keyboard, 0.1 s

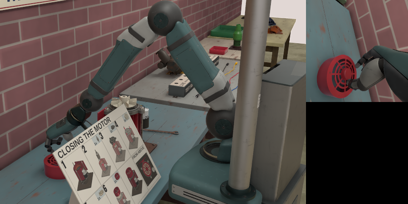R -304 637 1252, -5 94 34, -99 0 -14, 23, tips 15 20 124, 15 74 125, 7 43 73. Base. Camera 720, 1 34 94, 100 -2 0

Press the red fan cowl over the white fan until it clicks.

> f7 z2 thumb 0 -2 0 index 0 1 0
